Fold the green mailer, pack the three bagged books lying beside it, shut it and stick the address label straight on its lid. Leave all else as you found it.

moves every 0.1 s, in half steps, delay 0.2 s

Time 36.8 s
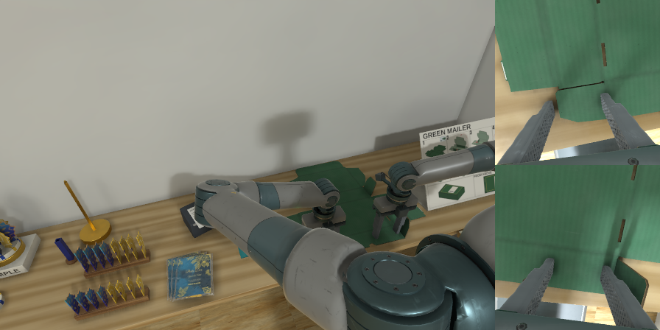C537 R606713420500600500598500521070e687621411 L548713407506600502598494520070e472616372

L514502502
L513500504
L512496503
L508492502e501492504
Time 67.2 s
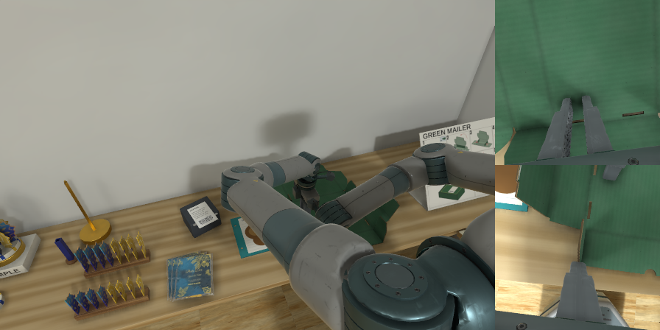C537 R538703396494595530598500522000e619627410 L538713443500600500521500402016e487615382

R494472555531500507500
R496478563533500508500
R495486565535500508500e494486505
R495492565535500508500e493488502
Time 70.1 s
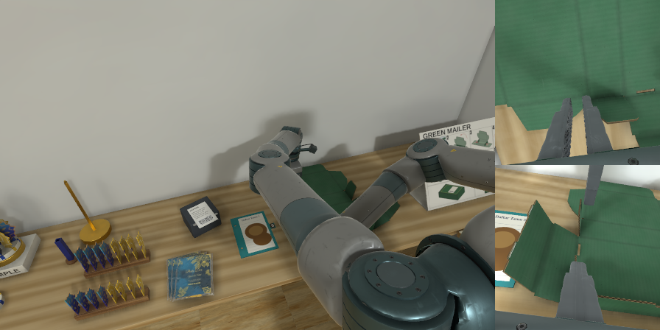C537 R534697421484566573598500521000e615624410 L522702470499600503521503402016e500610389

R507520496 L505482470502500501500
L510478465502500501500
L511478462502500501500e462480489
L515478456502500501500
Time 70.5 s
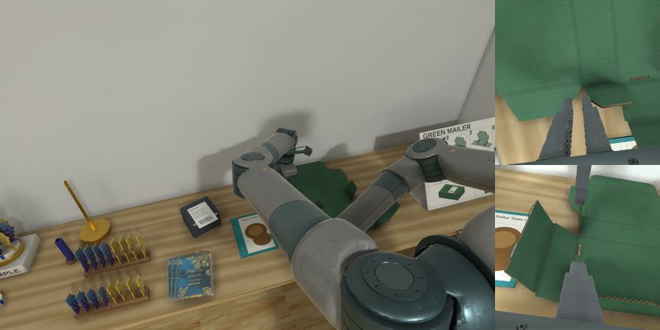C537 R534697421484566573598500521000e615624410 L522699466499600505521506402015e491608386

L518480453
L523484450500500500500
L524490449500500500500
L524496447502502501500
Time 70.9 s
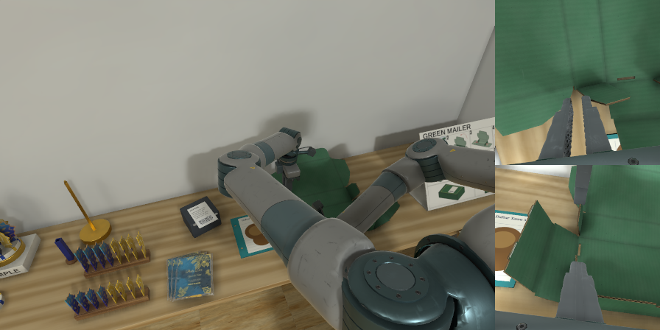C537 R534697421484566573598500521000e615624410 L524696460498600508522508403015e484604383

L525500445
L524506440502500501500
L524510438
L521516435500500500500e477504485
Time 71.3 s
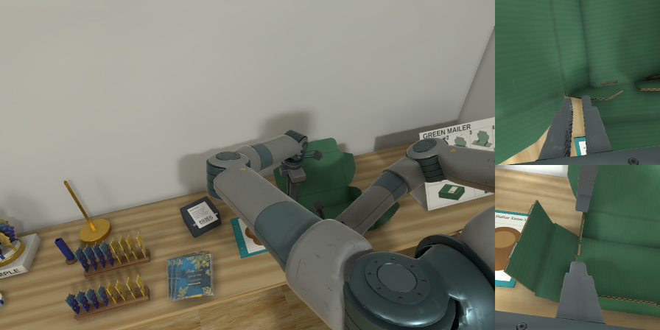C537 R534697421484566573598500521000e615624410 L527695451498599510521511403015e478603380

L520518433
L517518436496500499500
L515516442494500498500
L513514450492500498500
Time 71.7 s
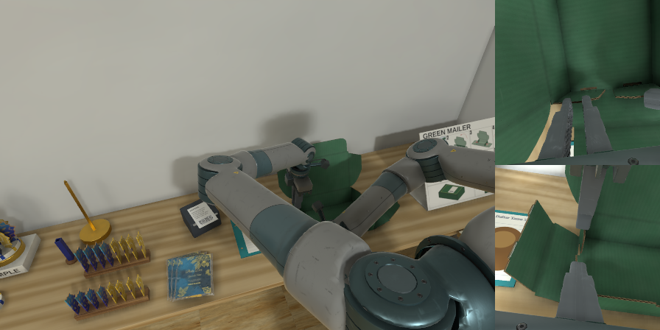C537 R534697421484566573598500521000e615624410 L530696442497599511521512403016e474604377

L511516455
L510516465494500498500
L507520475
L505524485
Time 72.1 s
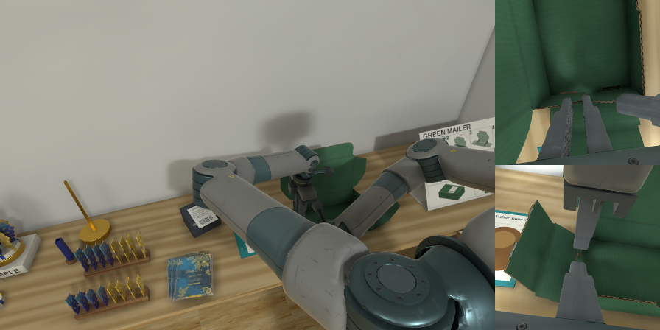C537 R534697421484566573598500521000e615624410 L532699433499600508521509403016e472605376

L502530492
L501526496
L501526498
hold
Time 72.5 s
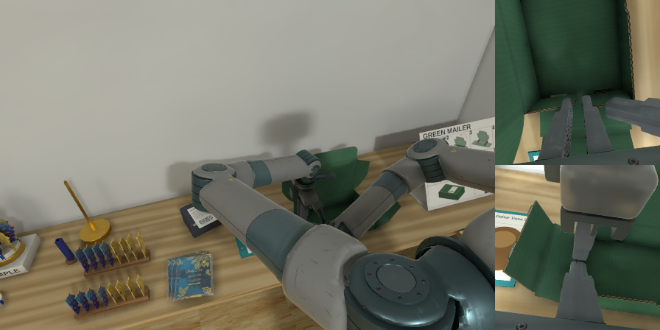C537 R534697420484566573598500521000e615624410 L533701432499600508521508403016e471607375

hold
hold
hold
R507502492
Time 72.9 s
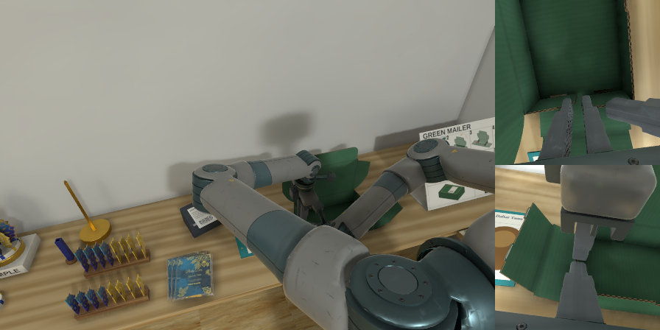C537 R534697420484566573598500521000e615624410 L533701432499600508521508403015e472607375

R513486485
R528470481488500497500
R551456482484500497500e546466528
R585458481474500495500e580456540
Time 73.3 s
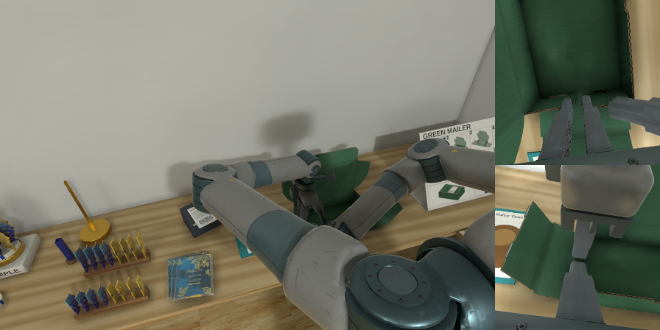C537 R536695418485568572598500521000e616624410 L533701432499600507521507403015e472607375

R613466485467500492500e610456543
R629472502461500491500e638454543
R634478521459500490500e652450536
R627480544459500490500e656442529
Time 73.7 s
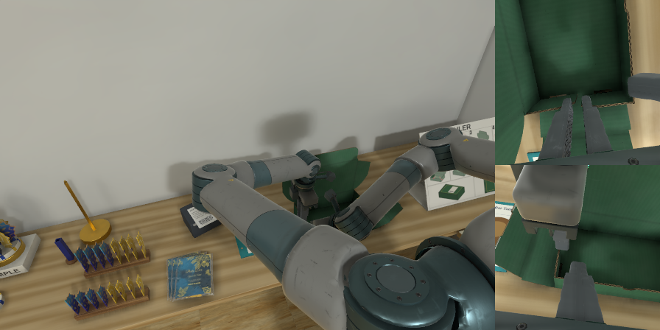C537 R552689416487579559598500522000e632616417 L533701432499600507521507403015e472607375

R620484560459502490500
R615484569461502491500
R613484575461502493500
R613484575462500493500e621452492
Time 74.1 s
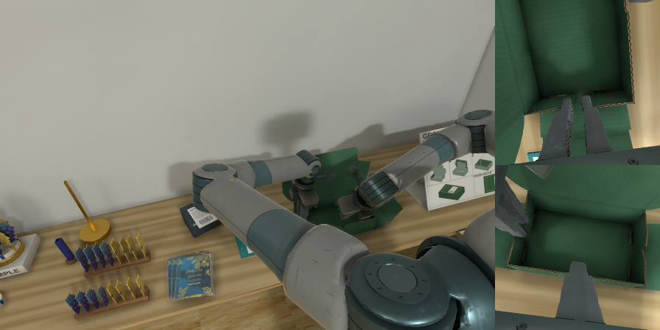C537 R570686423491590542598499522000e658607421 L533701432499600507521507403015e472607375

R613484575463500491500e605452489
R615486571467500490500e589456487
R617488570472502490500
R620490567479502487500
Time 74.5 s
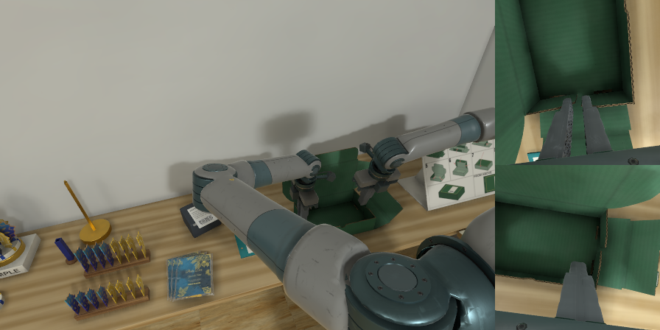C537 R590684436496598521598499522000e677599420 L533701432499600507521507403015e472607375

R625494564482502484500
R626498562486500483500
R624506560487502481500
R609536549491502481500e521502492
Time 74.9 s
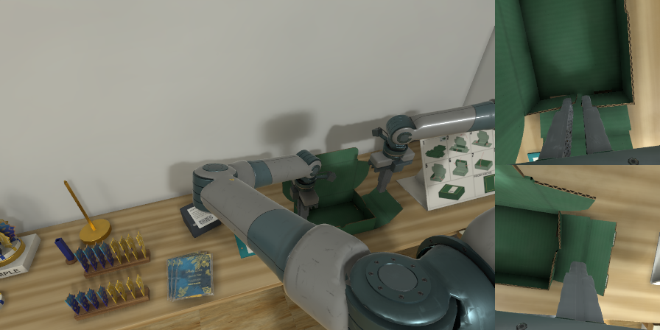C537 R613682448504600507597494522000e688596417 L533701432499600507521507403015e472607375

R589564537495502480500
R556560521
R526536510
R508512502
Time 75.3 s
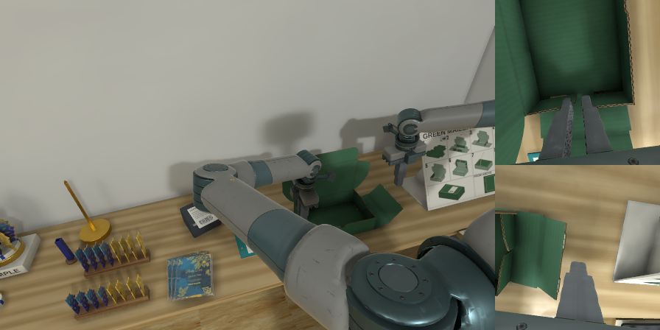C537 R628689455513599503597486521000e690598415 L533701432499600507521508403015e472607375

hold
hold
hold
R499538498501500498540
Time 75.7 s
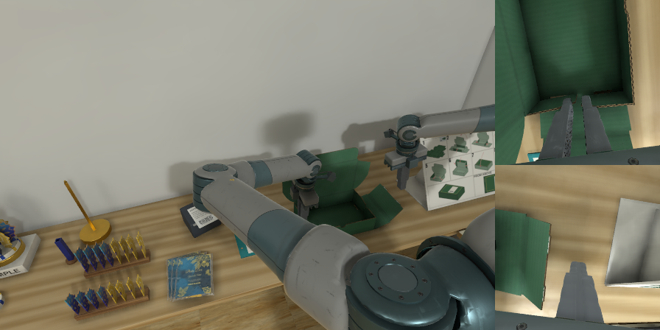C537 R630692456515599503597484521000e691598415 L533701432499600507521508403015e472607375

R493572496500500500500
R470578489498500506500
R444550486499500512500
R424514482497500516500e469516507
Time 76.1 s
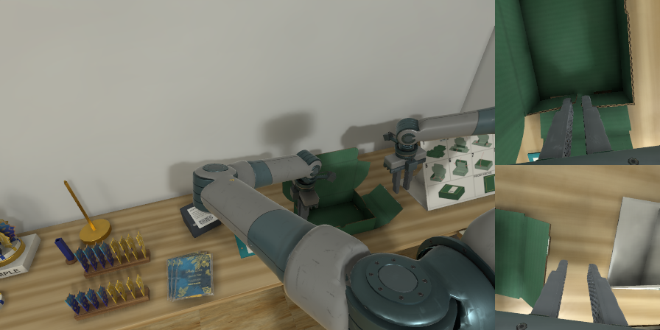C537 R629700455515599503597485521040e688604415 L533701432499600508521508403015e472607375

R418494480497500518500
R418482480496500520500
R422478481496500522500
R428476483493500529500
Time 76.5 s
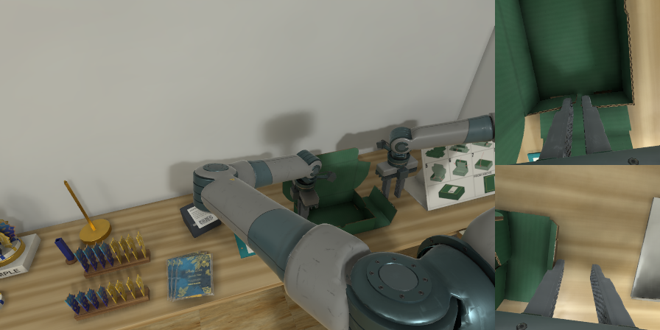C537 R617701452505600501598494521039e685605416 L533701432499600507521507403014e472607375

R432478484491500539500
R436480485489500545500
R436482485490500547500
R434490485491500545500
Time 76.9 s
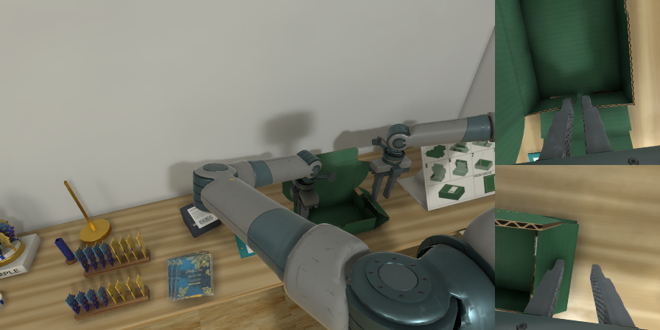C537 R606698450489599498597511521040e687608415 L533701432499600508521508403014e472607375

R434498485492500541500e515538484
R436508485494500527500e493530494 L495522496
R443514487497500512500e471518506
R459524490501498488500
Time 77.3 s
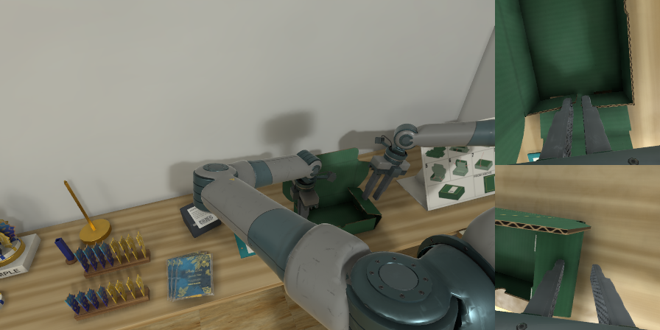C537 R596696448465593493591536519040e691613412 L533701432499600507521507403014e472607375

R476532495507500471500
R490536499511500457500
R498536499512500453500
R506532502510500453500
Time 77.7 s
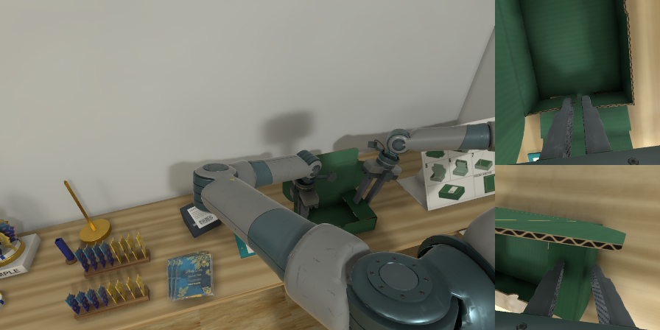C537 R590700446471595494593530520040e681613416 L533701432499600508521508403014e472607375

R512528503509500457500
R517520505507500469500
R519510506
R517504505
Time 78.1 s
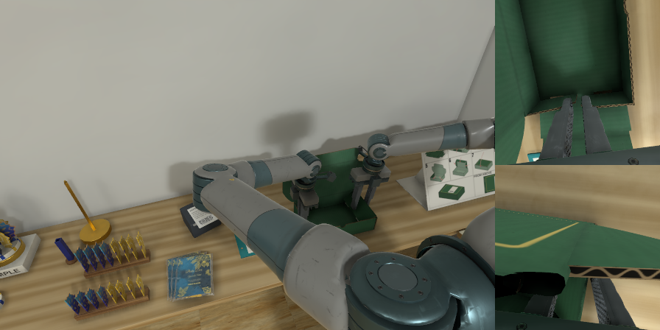C537 R590706447498600499598502521040e667611419 L533701432499600508521508403014e472607375

L497522497499500502500
hold
hold
hold
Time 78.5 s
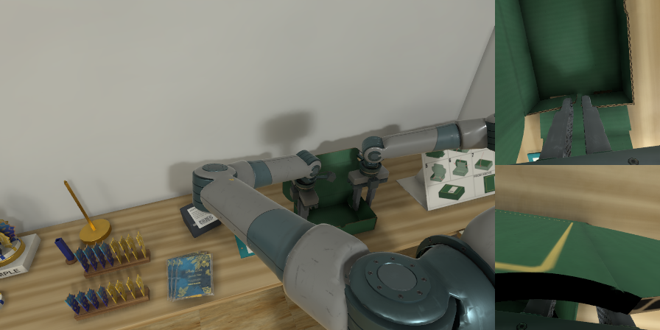C537 R592706447500600500598500521041e667611419 L533701432499600507521508403014e472607375

R500498500500500500469 L497522497500500500486
hold
hold
hold
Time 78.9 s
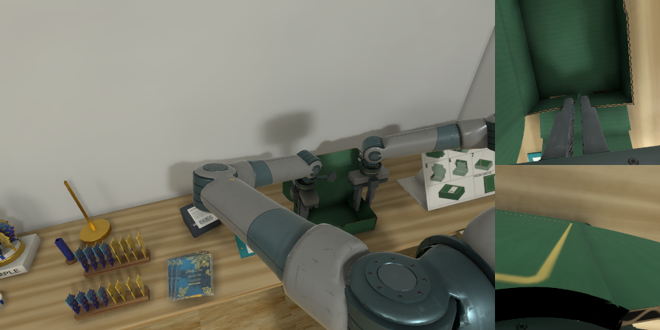C537 R593706447501600500598499521017e668611419 L533702431499600507521507402000e472607375

L499498498504500501500
R499500498500500500493 L501462490512500503500
L507438483518492503500
R499498496500500500504 L518428480520480497500e474466488
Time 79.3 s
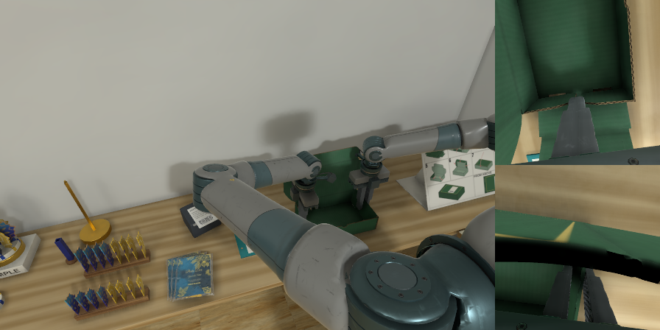C537 R593706448500600500598500521015e668611419 L533701431498600509521509403000e471607375

L525444478517468492500
L528466481512460487500
R500500500 L530484484508456486500
L529492486508454486500
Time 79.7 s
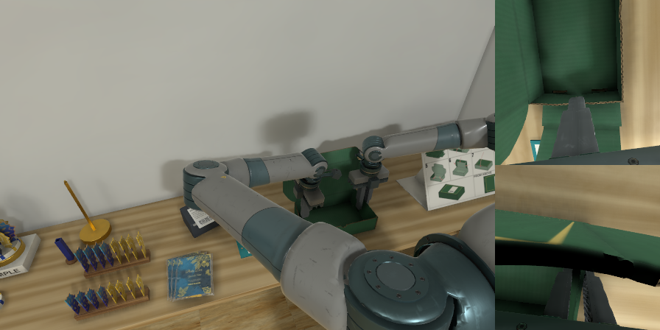C537 R592706447500600500598500521015e668611419 L536691428498598519533518407000e467603373

L529498486506456485500
R501498498501502498504 L529498488508456486500
L529498486506456485500
L527498485506456485500
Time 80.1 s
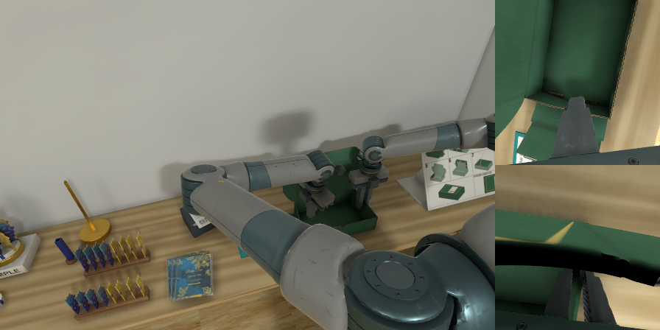C537 R592706447500600500598500521014e668611419 L541690426501597523557518420000e466606371

R502500499500500500500 L527496485507456483500
L527498485509456484500
L527496485509456484500e507528496
L527498487508456486500
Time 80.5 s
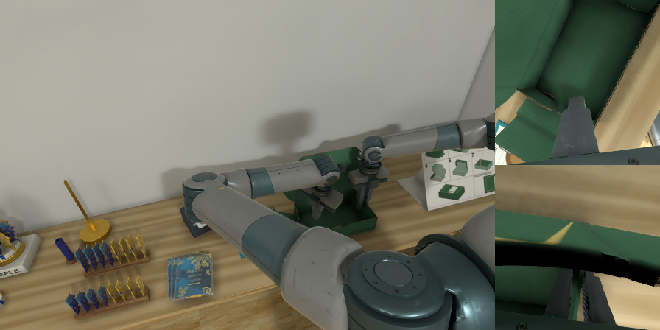C537 R592706447500600500598500521014e668611419 L545690424503596528577515438000e467612370

L527496487506456485500
L529498488506456485500
L529498486508456486500
L529498488509456484500
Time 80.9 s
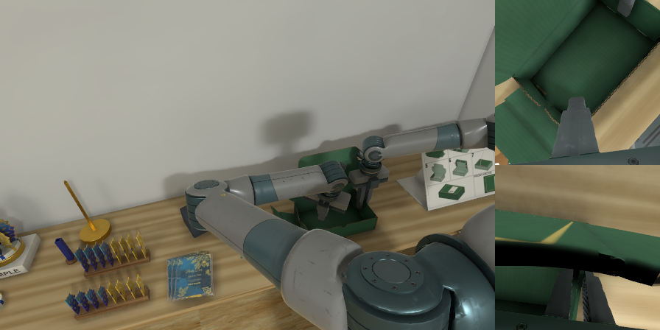C537 R592706447500600500598500521013e668611419 L550689422504594534593509464000e469617370

L533498489509456484500
L536498490509456484500
L542498492513456485500
L549498496515458486500e547546510
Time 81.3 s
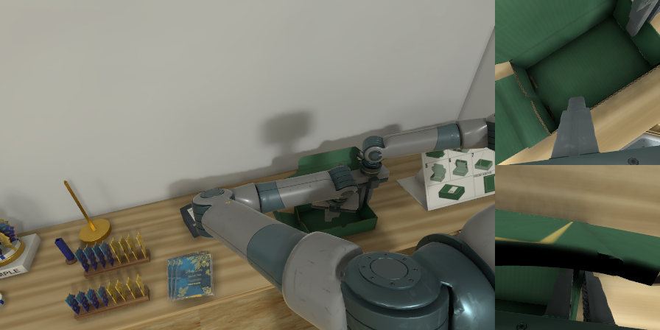C537 R592706447500600500598500521013e668611419 L555689420503592539599502486000e472624369

L567500505519464487500e561548518
L588500520526474489500e582548526
L611502533531484493500e601550532
L624502545537494496500e611544533
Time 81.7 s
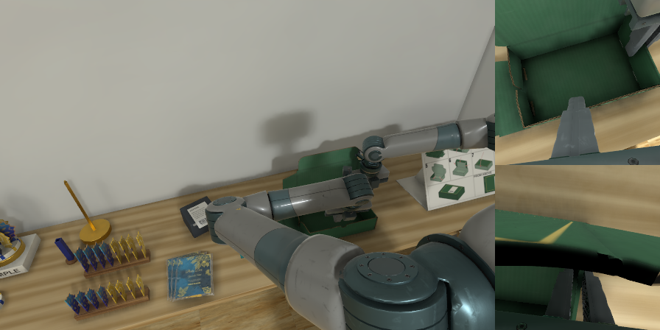C537 R593706447500600500598500521013e668611419 L564689421501588547599494509000e482632372

L630502549538502499500e616540530
L631502551538506499500e617534526
L609506540532506499500e597528516
L568516524521504500500
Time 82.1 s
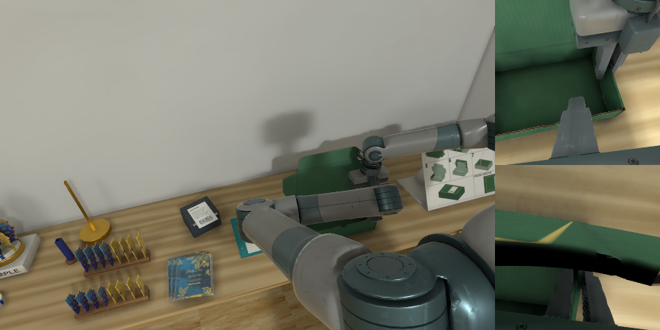C537 R593706447500600500598500521012e668611419 L584690428501577564599489512000e502639377

R499498498 L528522510
L504526501
L497524497
L495522496
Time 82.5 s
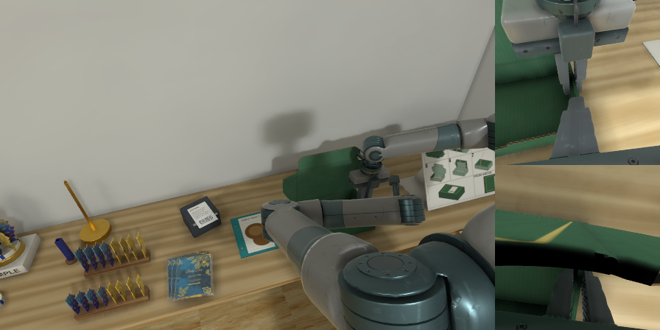C537 R593706447500600500598500521012e668611419 L596693433502569572599488509000e510643378

L493524496
L493534496
L493538496
L493540496
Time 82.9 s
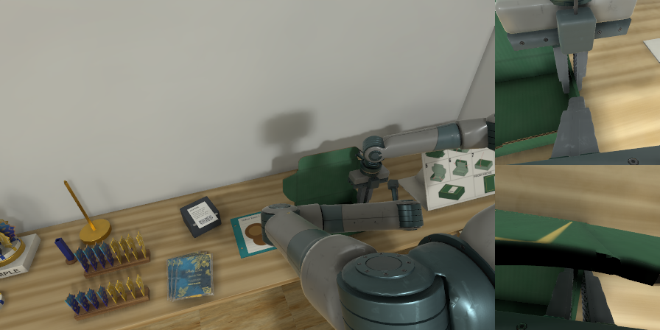C537 R593706447500600500598500521010e668611419 L595695433503568573599487508000e509644376

hold
hold
L499520498e503496505
L501500496e503486511
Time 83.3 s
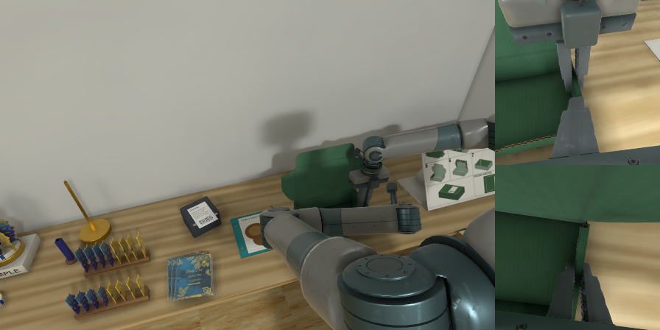C537 R593706447501600500598499521010e668611419 L595696433503567574599487508000e508645375

L501478496e501478517
L501460496
L501454498
L499466496
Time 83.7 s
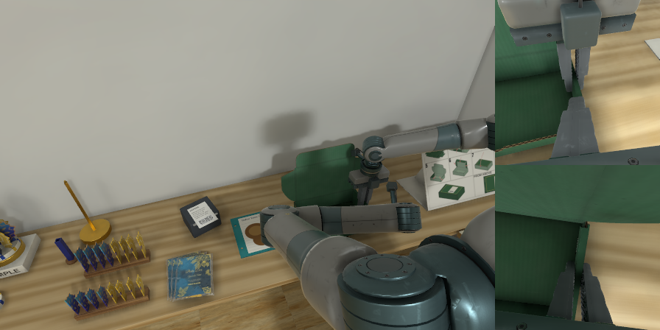C537 R593707448500600500598500521010e668611419 L595695432503569573599488508000e509643377

hold
L499494498
hold
hold
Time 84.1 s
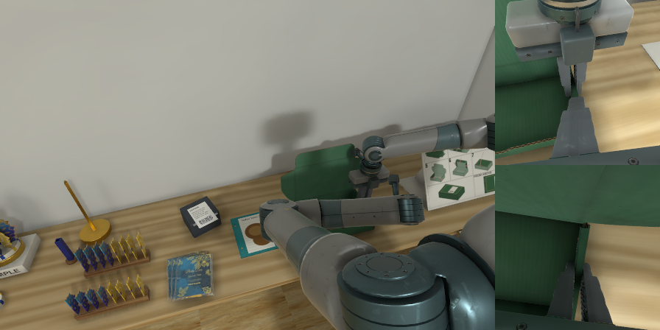C537 R593706447500600500598500521010e668611419 L595690432503569572599488508000e509641378

hold
hold
R501498496
R501496496
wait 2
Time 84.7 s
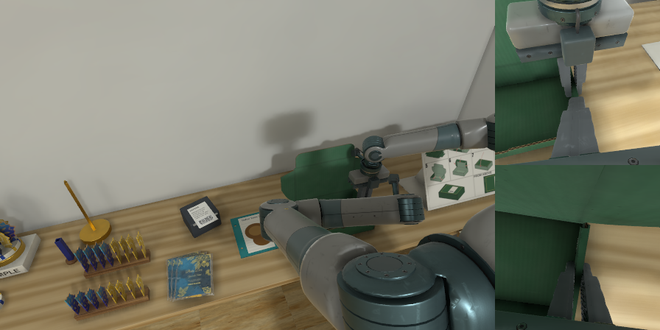C537 R593706447500600500598500521010e668611419 L595690432503569572599488508000e509641378

hold
R499498496 L456492479487496502540
L413488462471490506500e440474497
L377482449460486509500e416462494
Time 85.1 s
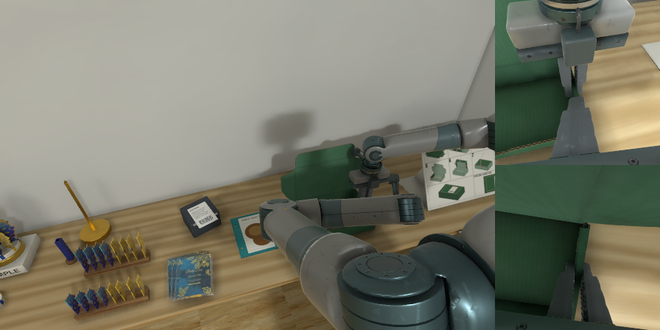C537 R593706447500600500598500521009e668611419 L594690432502570571599488509000e508641378

L368482446458486508500e411458490
Re493494502 L365484454457488506500e405456482
L364484466457490504500
L365484483458494500500
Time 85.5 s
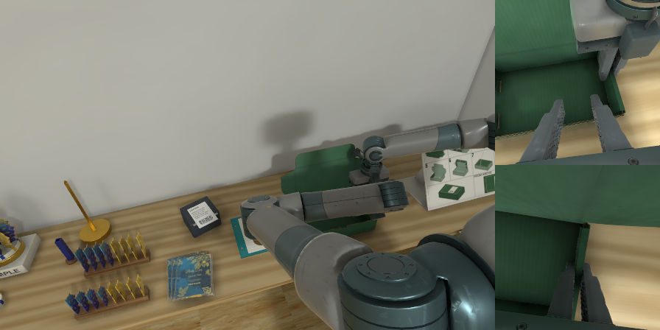C537 R593706447500600500598500521010e668611419 L573687424494585553598496518040e493635376

L365484498459496496500
L368484509460498494500
L369484512461500493500e415446464
L369484513462500493500
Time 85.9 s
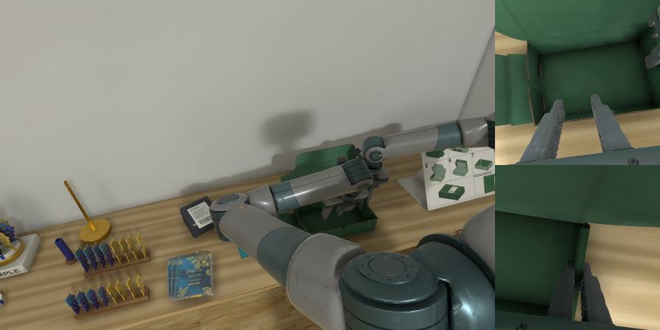C537 R593706447500600500598500521010e668610419 L548685423494596528598500521040e476627370

L367484513466500494500
L366486510473498500500
L365490506478498504500
L363494504481498507500
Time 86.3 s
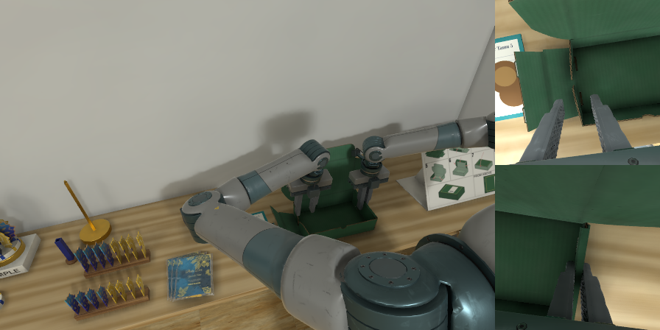C537 R593706447500600500598500521010e668610419 L528683425497599511598501521040e464619364

L363500504483500509500
L374522503486500511500e475484480
L394550500488500511500e487500486
L426586497492500512500e502522492
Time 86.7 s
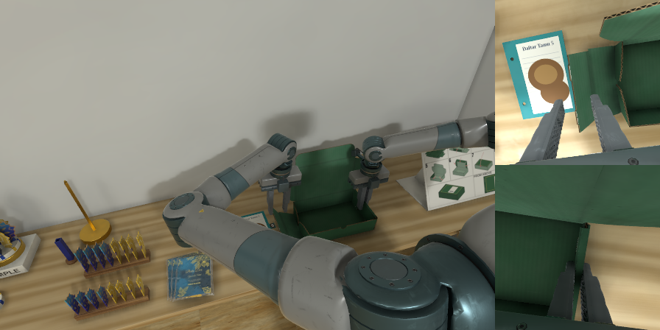C537 R592706447500600500598500521010e668610419 L503684427492600500598508521040e457615359

L457606496495500511500
L504596501499500504500
L543564509504500495500
L571526513505500489500
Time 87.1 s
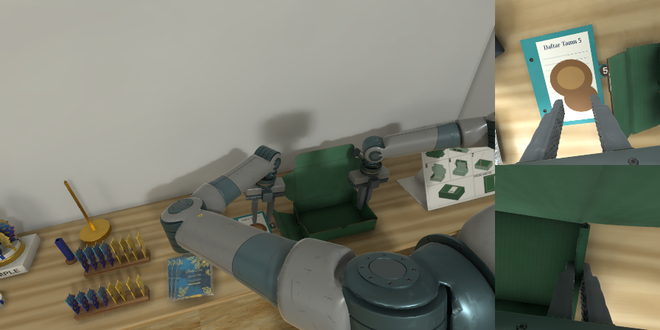C537 R592706447500600500598500521010e668610419 L496699426487599496597513520040e458620358

L580496513505500485500
L581482514506500481500
L577476514504500478500
L569476512507500471500
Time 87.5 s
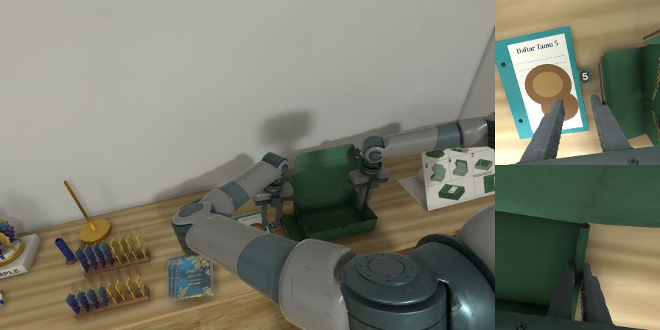C537 R593706447500600500598500521010e668610419 L508701429495600499598505521040e462623360

L571476513509500461500
L565480513511500455500e486514477
L563482512510500453500e487520473
L565488513509500455500
